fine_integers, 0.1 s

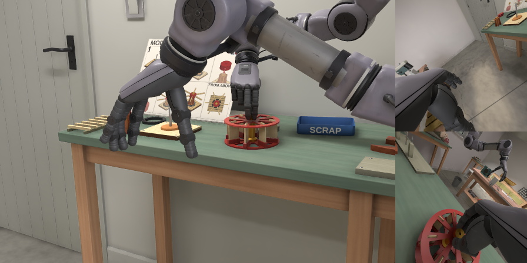R 500 -359 901, 0 0 -100, -27 96 0, 18, tips 16 30 124, 22 63 125, 5 63 125, -12 43 56, -28 39 52. L 456 264 989, 0 0 -100, -99 15 0, 96, tips 15 12 123, 26 -106 124, 5 -106 125, -16 -106 122, -40 -102 103. Base. Camera 121 875 1190, 39 -89 -25, -92 -39 -3
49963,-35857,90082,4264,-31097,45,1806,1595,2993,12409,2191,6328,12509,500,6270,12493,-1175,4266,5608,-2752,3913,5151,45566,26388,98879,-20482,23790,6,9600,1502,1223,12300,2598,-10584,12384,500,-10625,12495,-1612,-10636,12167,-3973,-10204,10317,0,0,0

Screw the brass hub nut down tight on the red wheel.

50024,-35779,89882,-929,-31437,123,294,1591,3984,12105,2193,5763,12358,500,5862,12364,-1157,4222,5618,-2744,3977,5068,45574,26409,98892,-20478,23782,11,9600,1500,1198,12309,2607,-10587,12382,500,-10630,12490,-1612,-10636,12167,-3972,-10202,10318,-2,-8,0
